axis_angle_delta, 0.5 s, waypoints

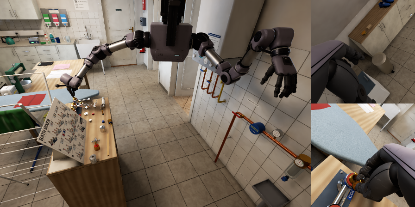R 86 -825 140, 0 0 -100, -91 -42 0, 1, tips 15 39 123, 21 57 125, 5 53 125, -12 43 56, -28 40 51. L 592 425 530, 0 0 -100, -100 0 0, 96, tips 15 12 123, 26 -105 124, 5 -106 125, -16 -106 122, -40 -102 103. Base. Camera 1186 -86 831, -83 0 -57, -2 100 3

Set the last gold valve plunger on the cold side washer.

right position: -2.9 -1.4 0.2; rotation: 0.00 0.06 -1.00 4.2; gripper: 0.0; thumb: 0.2 2.4 -1.1; index: -0.1 -1.5 -0.6; middle: 0.0 -1.2 -0.7; ring: 0.0 0.0 0.0; little: 0.0 0.0 0.0
base: 0.0 0.0 0.0
